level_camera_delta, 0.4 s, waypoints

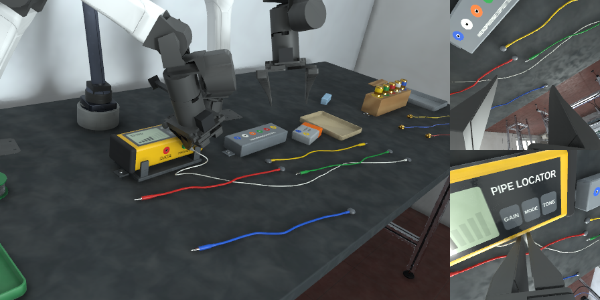R -20 387 780, 31 91 26, 64 -40 65, 7. L 191 297 889, 23 94 -27, 96 -27 -11, 75. Camera 448, 7 45 89, 99 -15 0

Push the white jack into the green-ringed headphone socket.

R502499500500501499516
